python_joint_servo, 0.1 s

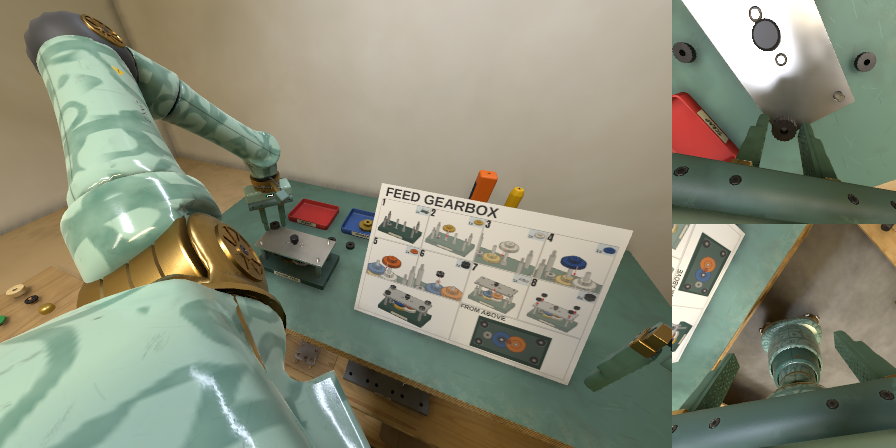R joints 123 18 -96 107 -101 102 -126, 411 -26 249, 0 0 -100, 0 -100 0, 110. L joints 34 122 -69 105 130 -55 80, 229 626 99, 0 1 -100, -100 7 0, 35. Torso joints 278. Base. Head 62 39. Camera 131 76 525, 37 69 -63, 88 -47 0
right.servo_j([2.145, 0.319, -1.684, 1.862, -1.756, 1.786, -2.193])
right.gripper.move(0.110)
left.servo_j([0.594, 2.138, -1.200, 1.832, 2.273, -0.959, 1.391])
left.gripper.move(0.035)
torso.move(0.278)
base.move(0.000, 0.000, 0.000)
head.move(1.082, 0.677)

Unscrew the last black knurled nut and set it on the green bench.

right.servo_j([2.149, 0.319, -1.682, 1.862, -1.755, 1.789, -2.194])
left.servo_j([0.742, 2.109, -1.251, 1.831, 2.216, -1.070, 0.958])
torso.move(0.277)
